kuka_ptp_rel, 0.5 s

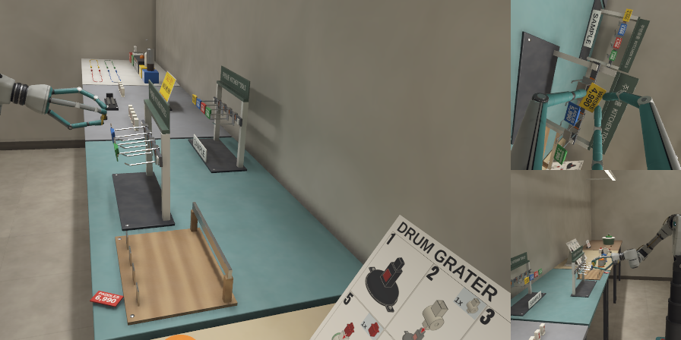R joints 42 9 -82 99 -31 -85 95, 642 114 241, 96 1 -26, 26 -20 94, 32, tips 0 -28 199, 15 13 197, -14 13 197. Torso joints 489. Base. Camera 606 -1197 589, 36 86 -37, 93 -35 9

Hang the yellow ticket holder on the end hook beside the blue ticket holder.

PTP_REL {A1 0.13, A2 0.12, A3 0.54, A4 -2.63, A5 1.31, A6 3.09, A7 0.57}
GRIP(17.0)
